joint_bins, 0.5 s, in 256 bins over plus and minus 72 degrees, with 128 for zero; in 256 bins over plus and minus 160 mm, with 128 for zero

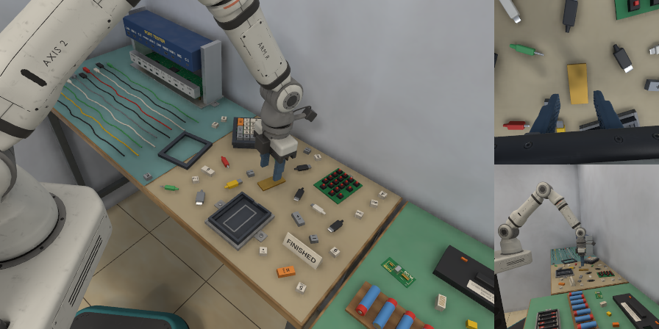R joints 55 45 104 0 32 -2, 362 -438 872, 0 1 -100, -81 -59 0, 45. Torso joints 566. Base. Camera -259 -408 1479, 72 3 -69, 9 -100 4

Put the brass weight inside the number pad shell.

128 131 126 128 128 129 105 128 128 128 128
